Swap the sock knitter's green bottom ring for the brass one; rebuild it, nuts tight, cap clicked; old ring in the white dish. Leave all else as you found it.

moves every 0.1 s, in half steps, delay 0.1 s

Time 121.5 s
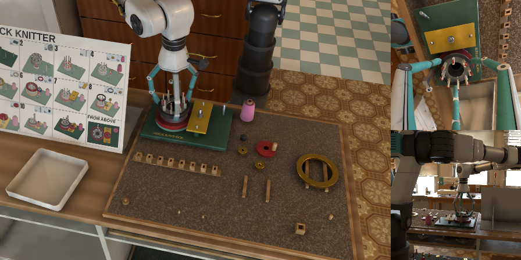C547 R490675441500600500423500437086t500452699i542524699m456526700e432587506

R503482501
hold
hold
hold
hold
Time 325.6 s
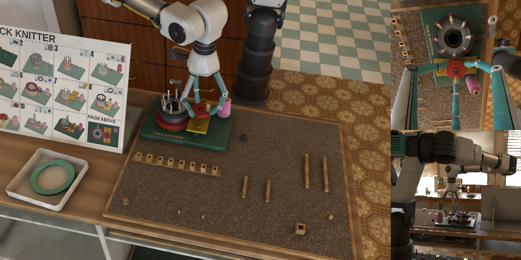C547 R509675438500600500571499570050t500469699i527516699m473516699e437595488

R503512501
R503496501
hold
hold
hold
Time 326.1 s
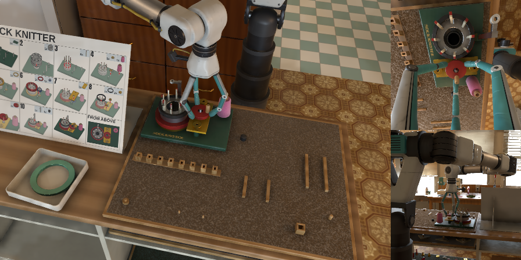C547 R509676437500600500571499570050t500469698i527516699m473516699e437596488

hold
hold
R503494501
R503492501
R503492501t500511498i482491496
hold
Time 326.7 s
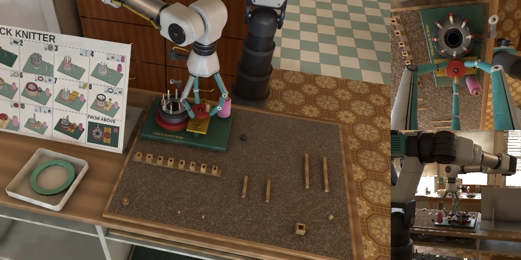C547 R509675437500600500571499570050t500469699i527516699m473516699e437595488

hold
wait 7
R503500503499500498500
R503504503
R503508503
R503510501
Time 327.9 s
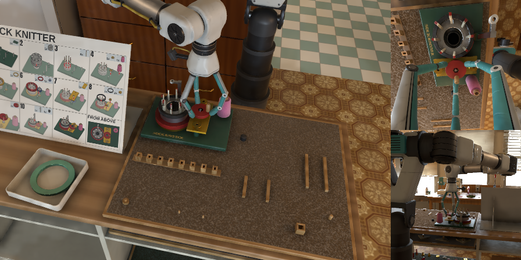C547 R510676438501600500571499570050t500469699i527516699m473515699e437596489

R503498501
hold
hold
hold
Ri483490495m519491495
hold
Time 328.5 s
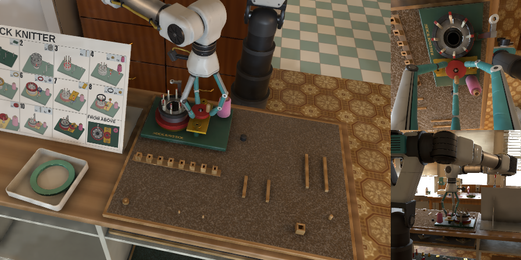C547 R510675438501600500571499570050t500469699i527516699m473515699e437596489

hold
hold
R501500502
R501502502
hold
R503502501i482491495m518489495
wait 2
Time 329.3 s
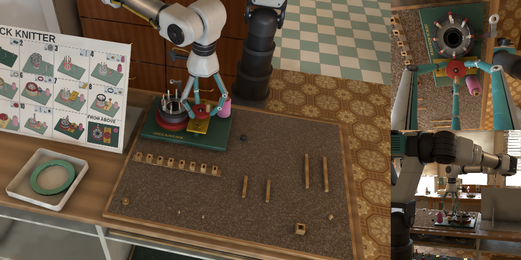C547 R510676438501600500571499570050t500469699i527516699m473516699e437596489

R501498502
R503498503
R503498501
R502496499
hold
R504500499
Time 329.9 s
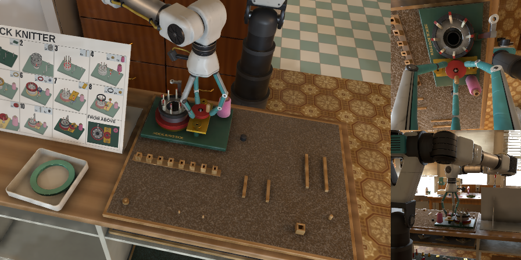C547 R509675438501600500571499570050t500469699i527516699m473515699e437596489

hold
R503502501
R503502501
R503504501
R503504501
